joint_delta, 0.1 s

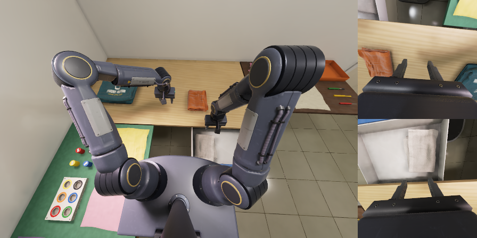R joints -29 40 -29 123 -15 24 19, 370 -186 868, 0 -7 -100, 0 100 -7, 56. L joints 6 46 30 97 124 -54 -127, 512 105 933, 14 0 -99, -1 100 0, 54. Torso joints 549. Base. Head 3 60. Camera 39 4 1545, 49 3 -87, 5 -100 0

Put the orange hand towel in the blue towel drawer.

R516523522428514547492502 E501500
